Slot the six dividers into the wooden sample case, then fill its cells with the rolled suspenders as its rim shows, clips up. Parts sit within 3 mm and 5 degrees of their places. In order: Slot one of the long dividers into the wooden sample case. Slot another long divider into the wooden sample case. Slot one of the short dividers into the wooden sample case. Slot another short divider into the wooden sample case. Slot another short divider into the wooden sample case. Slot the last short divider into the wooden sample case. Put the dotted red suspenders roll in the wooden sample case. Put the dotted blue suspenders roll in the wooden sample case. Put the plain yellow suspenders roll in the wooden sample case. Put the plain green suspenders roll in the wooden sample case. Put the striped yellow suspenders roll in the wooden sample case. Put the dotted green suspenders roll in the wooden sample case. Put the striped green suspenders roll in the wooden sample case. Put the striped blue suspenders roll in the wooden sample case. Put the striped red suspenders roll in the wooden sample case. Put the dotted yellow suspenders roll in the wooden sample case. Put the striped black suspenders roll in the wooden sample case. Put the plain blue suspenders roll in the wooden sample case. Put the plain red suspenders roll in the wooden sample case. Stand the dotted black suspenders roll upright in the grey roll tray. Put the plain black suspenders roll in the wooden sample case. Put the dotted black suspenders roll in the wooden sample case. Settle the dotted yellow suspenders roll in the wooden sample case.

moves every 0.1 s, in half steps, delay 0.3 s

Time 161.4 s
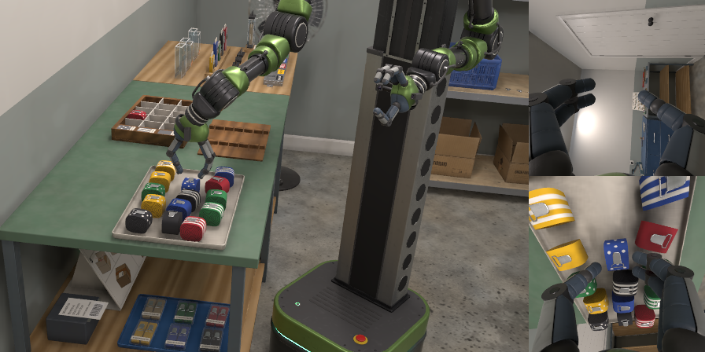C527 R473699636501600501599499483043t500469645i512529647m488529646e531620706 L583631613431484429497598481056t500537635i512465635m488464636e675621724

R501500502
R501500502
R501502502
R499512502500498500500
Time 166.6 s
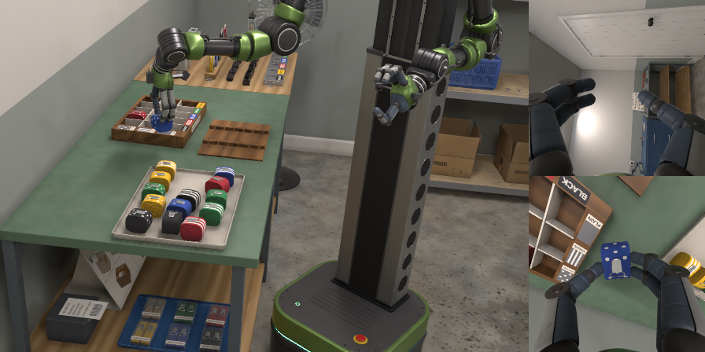C527 R443688708501600498549498413033t500474645i512525646m488525646e526630736 L582631613431484429497598480056t500537635i512465635m488464636e675621724

R428502679502556501500
R437506659502546501500
R448508631501534502500
R468510584
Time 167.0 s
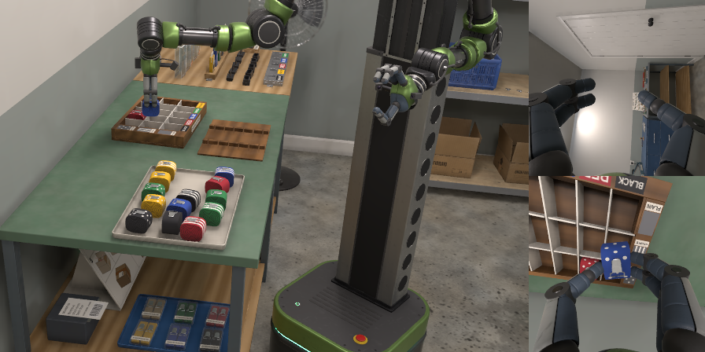C527 R430688739501600498510498400033t500474645i512525646m488525646e515627743 L582631613431484429497598480056t500537635i512465635m488464636e675621724

R487508541
R499506511502502499500
hold
hold
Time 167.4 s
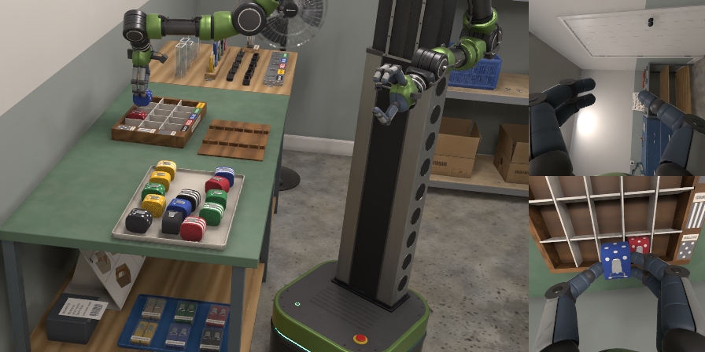C527 R420690762500600498487498401033t500474645i512525646m488525646e503620750 L582631613431484429497598480056t500537635i512465635m488464636e675621724

hold
hold
R502496501
hold
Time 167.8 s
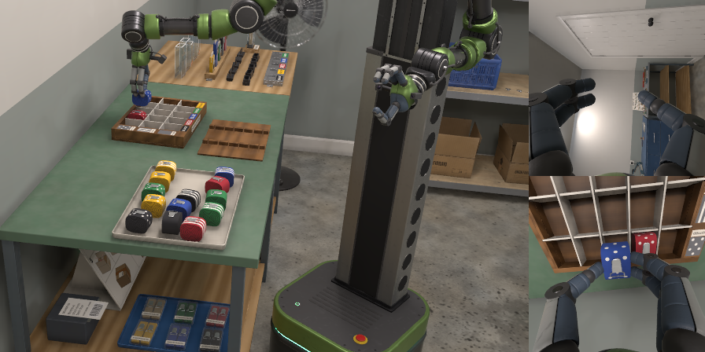C527 R420691764500600499486499401033t500474645i512525646m488525646e502619751 L582631613431484429497598480056t500537635i512465635m488464636e674621724

R506494500
hold
hold
hold
hold
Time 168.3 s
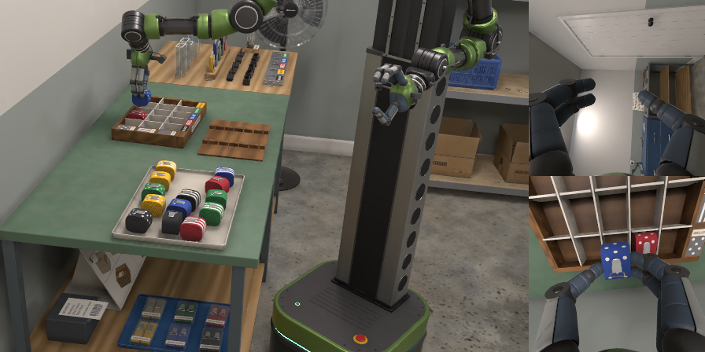C527 R420690764500600499486499401033t500474645i512525646m488525646e502620751 L582631613431484429497598480056t500537635i512465635m488464636e675621724

R504518499498500501500
R504540499
R504556501
R504556501
